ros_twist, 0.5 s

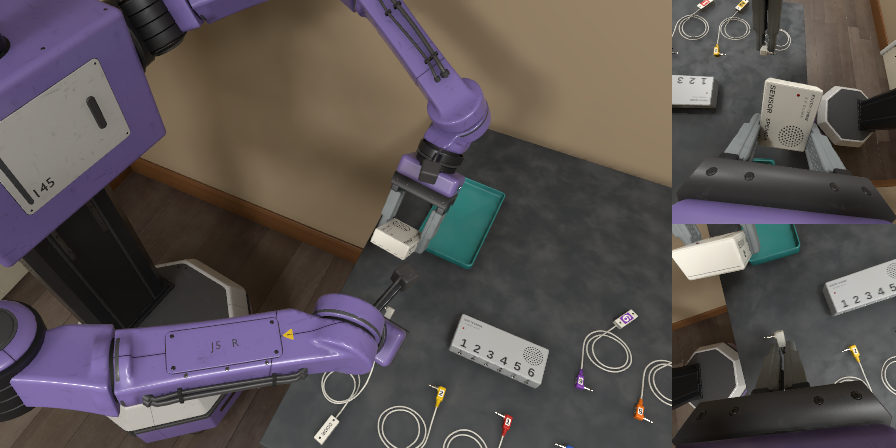R 621 70 76, 2 51 -86, 100 -4 0, 9. L 577 219 100, -3 -57 -82, -100 5 0, 60. Camera 720 -223 762, -30 49 -82, 85 53 1

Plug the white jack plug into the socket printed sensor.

right_twist: {linear: {x: 0.001, y: 0.069, z: 0.030}, angular: {x: 0.58, y: -0.08, z: -0.26}}
right_gripper: {position: 0.000}
left_twist: {linear: {x: 0.004, y: -0.042, z: -0.007}, angular: {x: 0.00, y: 0.00, z: -0.20}}
left_gripper: {position: 0.050}
